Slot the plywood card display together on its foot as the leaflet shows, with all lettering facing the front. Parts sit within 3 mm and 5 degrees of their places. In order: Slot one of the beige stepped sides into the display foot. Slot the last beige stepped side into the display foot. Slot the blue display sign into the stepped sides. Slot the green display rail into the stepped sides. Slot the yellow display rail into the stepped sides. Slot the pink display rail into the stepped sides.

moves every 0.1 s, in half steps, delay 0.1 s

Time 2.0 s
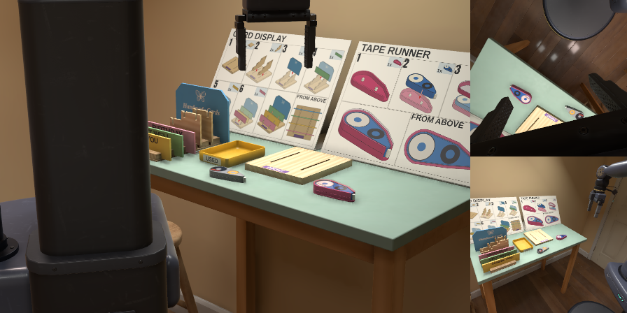C517 R518556577500600499402500481110e455469528

hold
B504500500
B514501500
B527503500
B540505500
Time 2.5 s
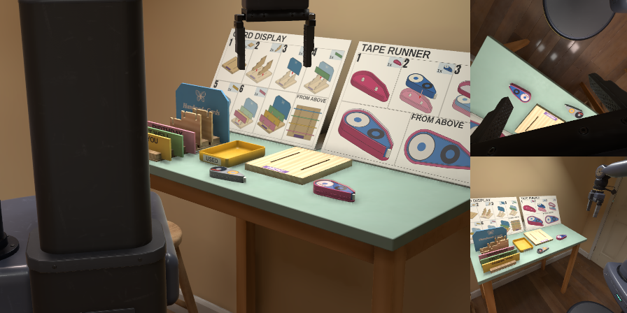C517 R517556580500600500402500481110e455469530

B550506500
B558506500
B561506500
B561506500
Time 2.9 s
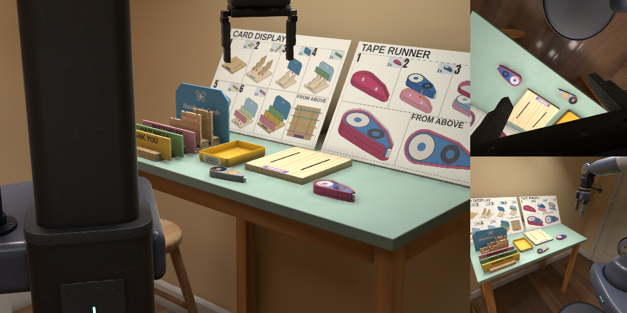C517 R510556602500600500402500481110e448469550

B558506500
B552506500
B545505500
B533503500
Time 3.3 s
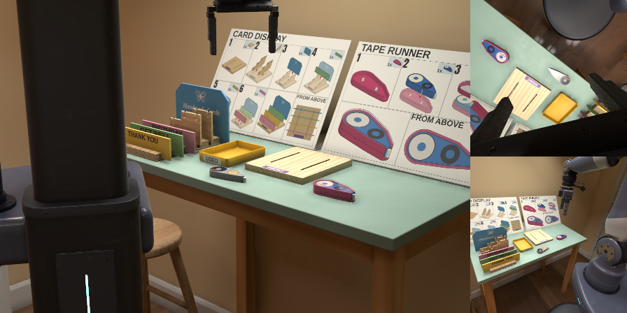C517 R503556626500600499402500481110e441469574

B519502500
hold
hold
hold
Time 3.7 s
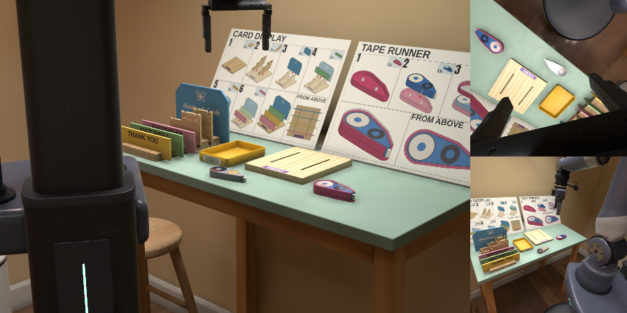C517 R501556632500600499402500481110e438469583

hold
R491498518500508500460
R482498538500518500460
R475500555500528500460
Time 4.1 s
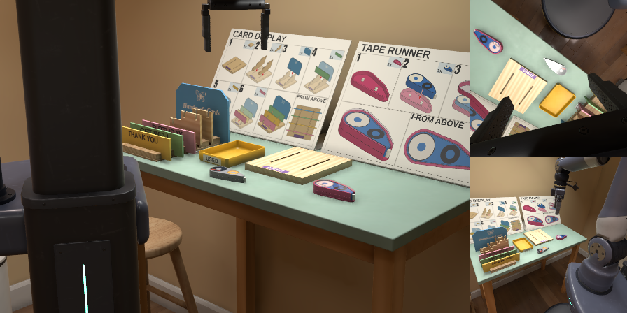C517 R500556635500600500401500485103e438469583

R471500568500538500460
R468500576500548500460
R467502579502556500460
R467506579502562502460
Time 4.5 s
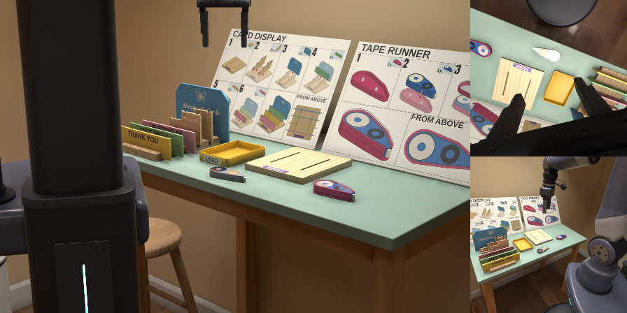C517 R493556650500600499401500516067e440470588

R470508574502562502460
R472510572500562502500
R473512570500562500500
R475514567502562500500
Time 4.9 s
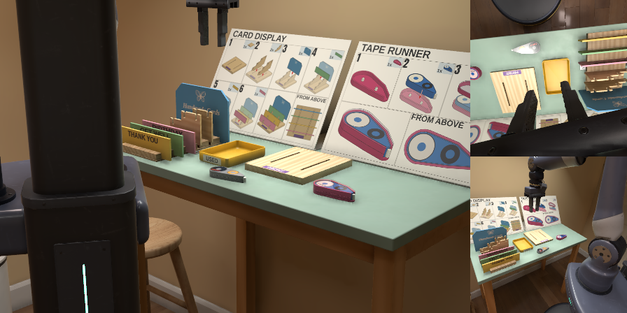C517 R486558666500600499419500559031e443472597

R474516563502562500500
R476520561502564502500
R478522561502562502500
R476526561500562500500
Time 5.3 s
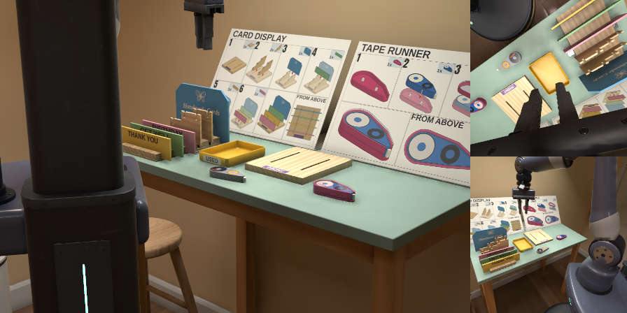C517 R481563679500600500455500589023e445475606

R476530559500562500500
R478534559502562500500
R478538559502564500500
R475544557500562500500
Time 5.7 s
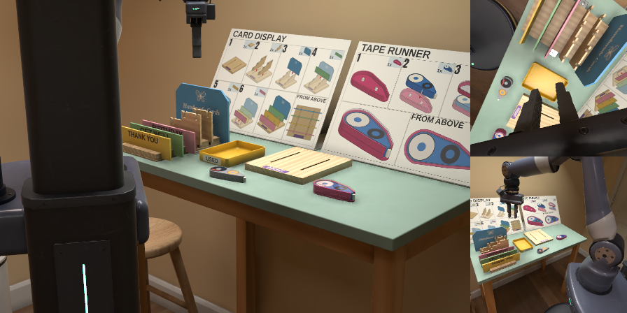C517 R476570693500600500500500600023e447480617

R475550555500562502500
R477558555502562500500
R478562550502558500500
R482566540502550500500
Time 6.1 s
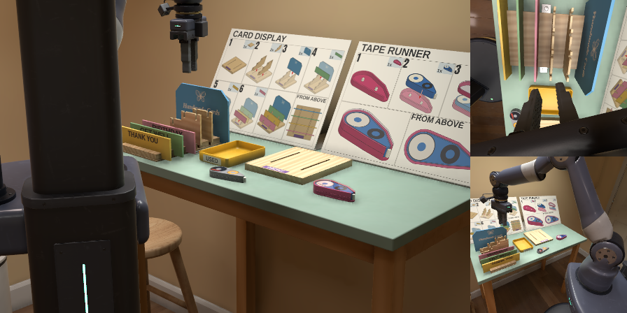C517 R470581705500600499544501590023e447488629

R487566529502542500500
R491556518502530500500
R495544507500520500500
R498522500500510500500
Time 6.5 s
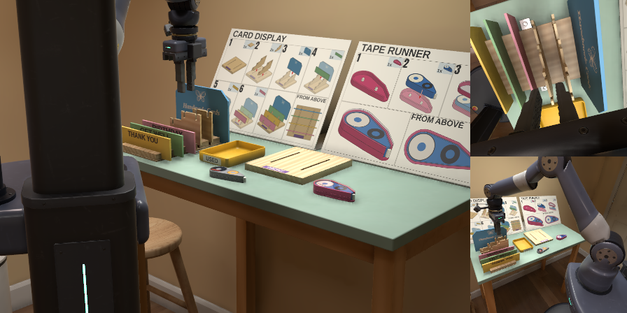C517 R468595711500600500567500574023e447495638

hold
R500498498
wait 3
R501498496
hold
